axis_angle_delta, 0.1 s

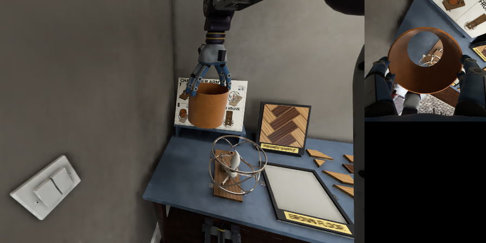R 802 228 427, 0 2 -100, 63 -78 -1, 126, tips 19 -79 144, 18 78 144, -18 78 144, -18 -77 144. Base. Camera 296 211 590, 83 20 -53, 23 -97 0

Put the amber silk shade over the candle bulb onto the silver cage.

position: -3.3 -4.0 0.0; rotation: -0.23 0.14 -0.96 2.6; thumb: -0.1 2.6 0.7; index: 0.1 -3.6 0.8; middle: 0.1 -3.4 0.8; ring: 0.1 3.5 0.8
